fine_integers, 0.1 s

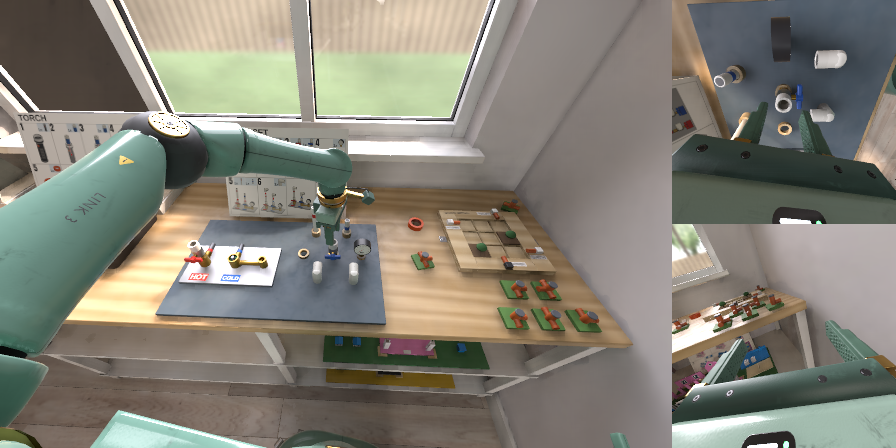R 237 -531 30, 98 -20 -7, -20 -98 -3, 110. L 571 99 113, 0 0 -100, -99 12 0, 45. Camera 146 14 595, 69 12 -71, 18 -98 0
23701,-53106,3039,22023,-2631,20596,11000,57129,9937,11257,20784,-23538,56,4468

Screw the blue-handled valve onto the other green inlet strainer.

23690,-53104,3040,22023,-2628,20602,11000,57149,10012,10164,20834,-23492,51,4468
